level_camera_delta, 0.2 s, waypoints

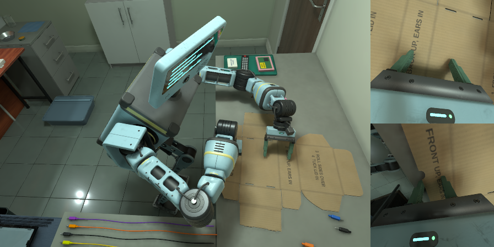R 107 905 546, 7 100 -2, 98 -7 -20, 43. L 320 909 561, -12 81 -57, -98 0 20, 89. Base. Camera 927, -7 76 65, 100 9 0

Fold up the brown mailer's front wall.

R512487498500501496498 L493519498503502500501 B500500500
